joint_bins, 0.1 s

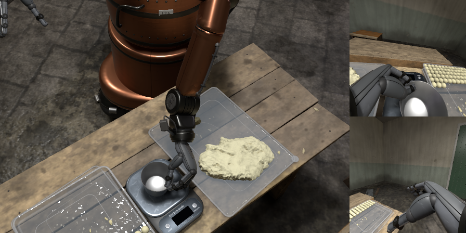R joints 17 34 -7 139 -19 -68 37, 488 -232 359, 65 48 -60, 73 -63 28, 81, tips 13 -10 103, 18 89 104, 3 90 105, -11 90 102. L joints 11 96 0 54 17 -33 45, 700 149 76, 67 -49 -55, -47 -86 19, 0, tips 13 -34 104, 18 -44 105, 4 -44 105, -10 -41 102. Torso joints 24. Camera 1110 201 988, -56 -7 -82, -15 99 2

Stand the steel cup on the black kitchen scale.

128 128 128 128 128 128 128 255 128 128 128 128 128 128 128 128 128 128 128 128 128 128 128 128 128 128 128 0 127 134 130 128 125 129 128 126 129 128 128 128 128
